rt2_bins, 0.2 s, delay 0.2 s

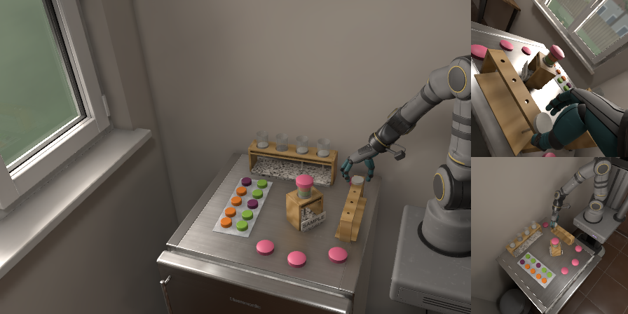R 316 -165 97, 0 0 -100, 96 26 0, 46, tips 13 10 104, 17 68 105, 3 69 105. Base. Camera 177 933 906, 37 -75 -55, -92 -39 -8

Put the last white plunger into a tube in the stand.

0 128 128 127 128 128 128 141 128 133 128 128 124 128 128 124 128 128 128 128
